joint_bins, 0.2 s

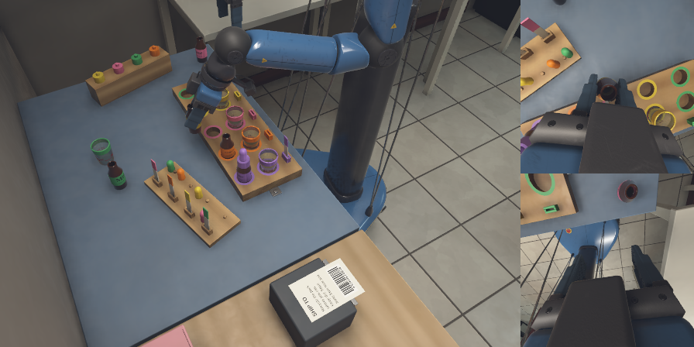R joints -11 -26 138 0 -112 2, 262 -181 144, 0 0 -100, 16 -99 0, 75. L joints -10 -12 115 5 -75 -10, 453 129 99, 45 -16 -88, -35 -94 -1, 32. Torso joints 801. Base. Camera 555 880 792, -22 -60 -77, -94 34 0

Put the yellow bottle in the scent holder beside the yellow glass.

128 128 128 128 128 128 203 94 127 123 111 135 162 66 128 128 128 128
